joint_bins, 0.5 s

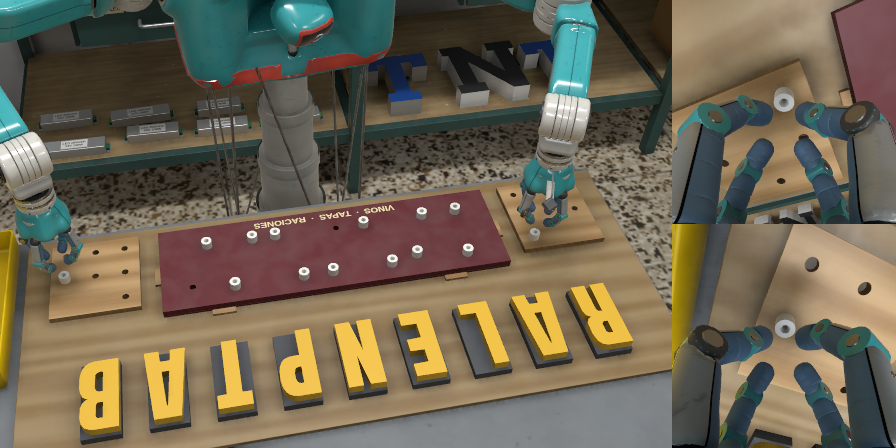R joints 61 86 -70 94 95 -76 -41, 441 -492 81, 0 -1 -100, 46 89 -1, 25, tips 0 -19 123, 19 0 123, 0 19 123, -19 0 123. L joints 75 52 -71 68 -91 85 -42, 570 321 82, 0 0 -100, 30 -96 0, 26, tips 0 19 123, 19 0 123, 0 -20 123, -20 0 123. Torso joints 470. Base. Camera 1440 -298 1115, -66 19 -73, 28 96 0

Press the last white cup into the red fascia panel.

115 116 124 120 120 143 128 33 128 133 128 125 128 128 128 124 128 132 128 128 116 120 124 120 121 113 125 34 128 125 128 125 128 128 128 132 128 132 128 128 128 128 128 128
